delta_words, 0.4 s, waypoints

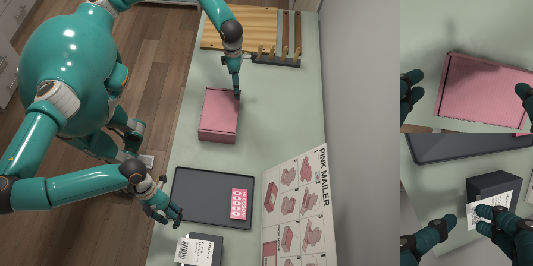R -122 952 252, 32 89 -32, 91 -39 -16, 22, tips 0 -20 146, 12 19 147, -12 19 146. L 105 924 770, 11 99 -5, 3 -6 -100, 111, tips 0 69 146, 12 -59 147, -12 -60 147. Base. Camera 1095, -3 86 51, 100 3 0

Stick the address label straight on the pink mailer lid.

R left 17 up 1 near 62 tipnear 3 tipright 3 close 1t500500500i500500500m500500501 L right 5 up 6 near 16 tipaway 7 cw 10 tipright 8 close 31t500485500i500518500m500519500 B500500500
